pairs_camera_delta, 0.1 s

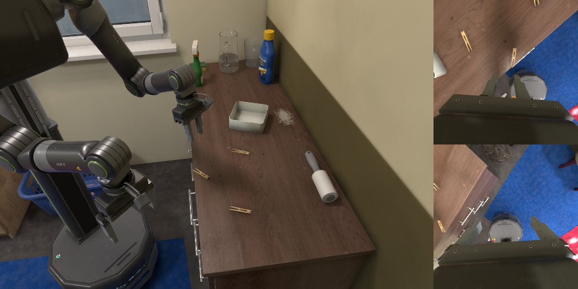R -202 182 704, 4 75 66, -61 54 -58, 110. L -74 -37 999, 14 79 60, -64 53 -55, 36. Camera 785, -4 -75 -66

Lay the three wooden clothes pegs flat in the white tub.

R: position x=+0 y=+1 z=-1 rotation rx=-0.3 ry=+0.0 rz=+0.1 | L: position x=+12 y=+36 z=-19 rotation rx=+0.0 ry=-0.6 rz=+1.5
